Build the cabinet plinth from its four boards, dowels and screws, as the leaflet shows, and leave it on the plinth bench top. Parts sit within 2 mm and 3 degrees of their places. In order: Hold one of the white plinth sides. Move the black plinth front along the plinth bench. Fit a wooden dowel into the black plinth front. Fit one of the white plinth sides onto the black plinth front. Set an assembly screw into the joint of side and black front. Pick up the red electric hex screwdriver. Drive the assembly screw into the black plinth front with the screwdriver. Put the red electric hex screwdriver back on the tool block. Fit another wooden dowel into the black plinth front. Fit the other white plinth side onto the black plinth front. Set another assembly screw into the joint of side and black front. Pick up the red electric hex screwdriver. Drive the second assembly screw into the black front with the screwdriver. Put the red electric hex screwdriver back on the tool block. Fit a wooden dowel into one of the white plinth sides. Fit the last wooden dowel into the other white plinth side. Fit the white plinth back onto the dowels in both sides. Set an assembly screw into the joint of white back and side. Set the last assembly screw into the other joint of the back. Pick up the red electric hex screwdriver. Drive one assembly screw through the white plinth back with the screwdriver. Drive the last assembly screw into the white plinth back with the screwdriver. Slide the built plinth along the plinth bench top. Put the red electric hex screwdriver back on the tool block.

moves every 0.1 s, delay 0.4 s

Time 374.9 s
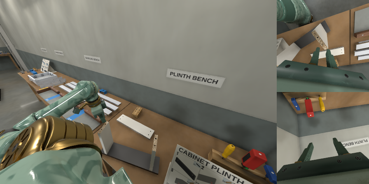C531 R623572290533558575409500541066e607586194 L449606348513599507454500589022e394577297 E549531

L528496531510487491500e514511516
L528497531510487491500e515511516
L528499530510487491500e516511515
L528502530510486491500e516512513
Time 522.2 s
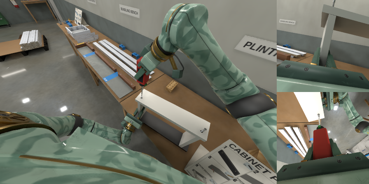C551 R502566327458587527443499418042e578558284 L505633328552463577584502445017e424606288 E521551

R500507502
R500507501
R500507501
hold
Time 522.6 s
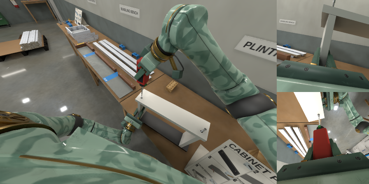C551 R502566327458586528444499417042e579559284 L505633328552462577584502445017e424606288 E521551

R500508502
hold
hold
R500508501
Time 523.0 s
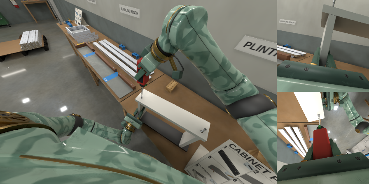C551 R502567327458586527444499417042e579559284 L505633328552462577584502445017e424606288 E521551

hold
hold
hold
hold
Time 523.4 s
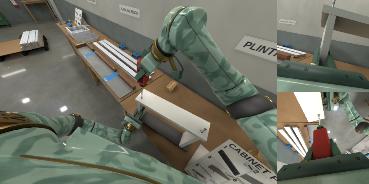C551 R502567327458586527444499417042e579559284 L505633328552463577584502445017e424606288 E521551

hold
hold
hold
R500506501
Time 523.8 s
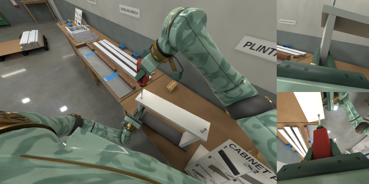C551 R502568327458586527444499417042e579560284 L505633328552463577584502445017e424606288 E521551

hold
hold
R500506502
hold
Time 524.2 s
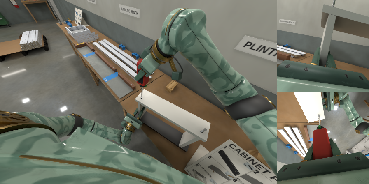C551 R502568327458587527444499417042e579560284 L505633328552463577583502445017e424606288 E521551

hold
R500506501
hold
R500507501
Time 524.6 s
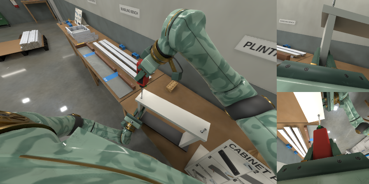C551 R502568327458587527444499417042e579560284 L505633328552462577583502445017e424606288 E521551

hold
R500507502
hold
R500507502
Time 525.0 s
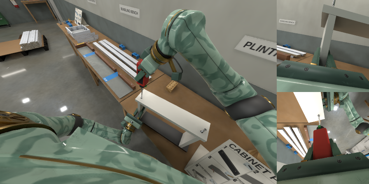C551 R502568327458587527444499417042e579560284 L505633328552463577583502445017e424606288 E521551

R500508502
hold
R500508501
hold
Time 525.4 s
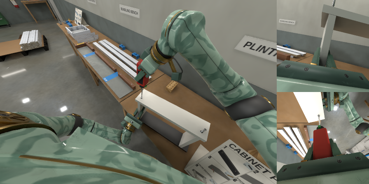C551 R502569327458587527445499417042e579560284 L505633328552463577583502445017e424605288 E521551

hold
hold
R500508502
hold
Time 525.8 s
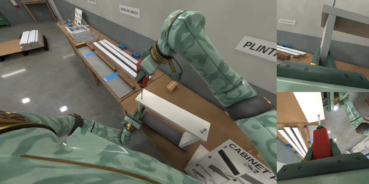C551 R502569327458586527444499417042e579560284 L505633328552463577583502445017e424605288 E521551

R500508502
hold
hold
hold
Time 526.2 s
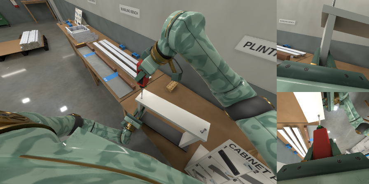C551 R502569327458586527445499417042e579561283 L505633328552463577583502445017e424605288 E521551

hold
hold
hold
hold
